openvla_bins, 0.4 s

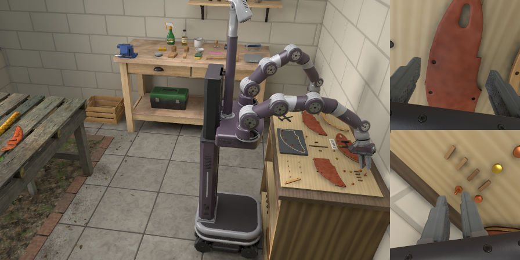R 876 186 1662, 23 94 26, -62 -6 78, 20. L 766 -118 2155, 0 85 53, 99 8 -13, 94. Base. Camera 1097, 1 -85 -53

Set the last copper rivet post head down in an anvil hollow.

132 132 132 128 128 128 55 128 134 133 128 128 128 255 128 128 128
